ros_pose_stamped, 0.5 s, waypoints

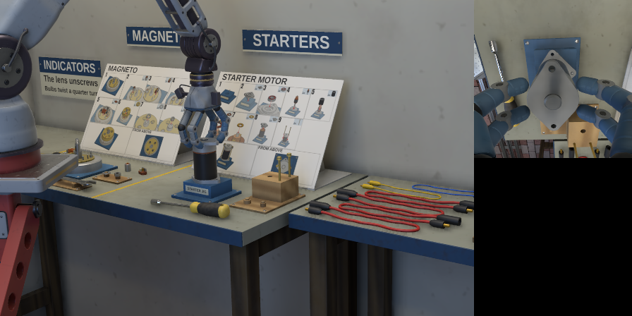R 629 -332 136, 0 0 -100, 86 -50 -1, 53, tips 19 -35 138, 18 35 137, -18 37 136, -18 -37 135. Base. Camera -1269 -725 573, 96 16 -24, 15 -99 -4
pose: {position: {x: 0.6289, y: -0.3316, z: 0.1363}, orientation: {x: -0.867, y: -0.499, z: 0.001, w: 0.003}}
gripper: {position: 0.0534}
thumb: {thumb_x: 0.0188, thumb_y: -0.0349, thumb_z: 0.1375}
index: {index_x: 0.0184, index_y: 0.0345, index_z: 0.1367}
middle: {middle_x: -0.0184, middle_y: 0.0369, middle_z: 0.1356}
ring: {ring_x: -0.0184, ring_y: -0.0370, ring_z: 0.1354}
base: {forward: 0.0000, left: 0.0000, turn_left: 0.000}

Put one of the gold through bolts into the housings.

pose: {position: {x: 0.6101, y: -0.3821, z: 0.1774}, orientation: {x: -0.897, y: -0.442, z: 0.004, w: 0.000}}
gripper: {position: 0.0313}
thumb: {thumb_x: 0.0188, thumb_y: -0.0242, thumb_z: 0.1305}
index: {index_x: 0.0184, index_y: 0.0221, index_z: 0.1303}
middle: {middle_x: -0.0184, middle_y: 0.0226, middle_z: 0.1304}
ring: {ring_x: -0.0184, ring_y: -0.0227, ring_z: 0.1302}
base: {forward: -0.0001, left: -0.0001, turn_left: 0.000}
